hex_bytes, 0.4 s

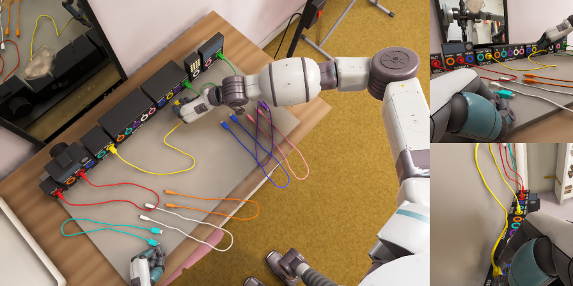R -130 1034 487, -55 64 53, -71 -3 -70, 3, tips 19 40 154, 24 72 156, 9 56 78. L -187 1101 -30, 29 82 49, 53 29 -80, 0, tips 46 -80 125, 29 -55 79, 8 -50 80. Base. Camera 1095, 0 95 31, 100 0 0

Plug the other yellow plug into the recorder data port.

7727F788E72288A9F1FFF80082C7F08077DA7EF800800800800800800800800800FFF800800800800800800800800800800800800
